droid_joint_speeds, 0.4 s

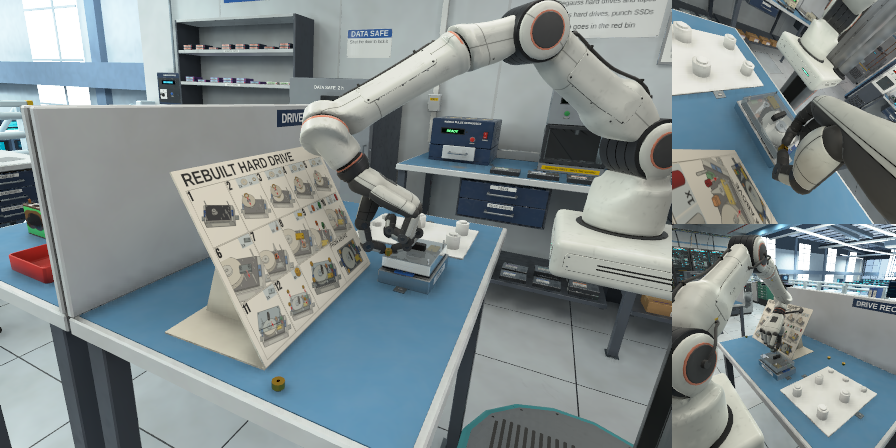R joints -37 50 71 -38 120 144, 483 312 54, -2 -2 -100, -85 -53 3, 2, tips 25 50 154, 26 82 157, 9 64 89, -15 61 79, -31 59 72. Torso joints 590. Base. Camera 218 1053 369, 45 -84 -31, -88 -48 4

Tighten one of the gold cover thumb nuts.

[0.21, -0.03, 0.07, 0.59, -0.21, 0.76, 1.00, 0.000, 0.000, 0.000, 0.000, 0.000, 0.000, 0.000, 0.000, 0.000, 0.000, 0.000, 0.000, 0.000, 0.000, 0.000, 0.000, 0.000, 0.000, 0.000]
